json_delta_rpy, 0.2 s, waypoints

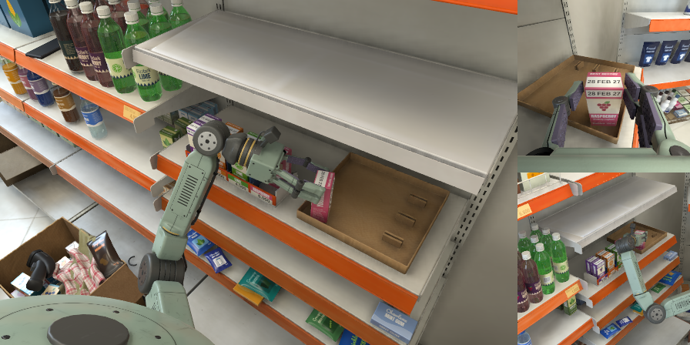R 668 -144 861, -8 -95 -29, -100 9 0, 62. Base. Camera 70 -172 1417, 72 19 -67, 22 -97 -4

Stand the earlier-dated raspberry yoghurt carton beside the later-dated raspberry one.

{"arm": {"position": {"x": -1.1, "y": -5.1, "z": -2.8}, "rotation": {"roll": 0.0, "pitch": -0.1, "yaw": 0.0}}, "base": {"forward": -0.5, "left": -0.1, "turn_left": 0.0}}
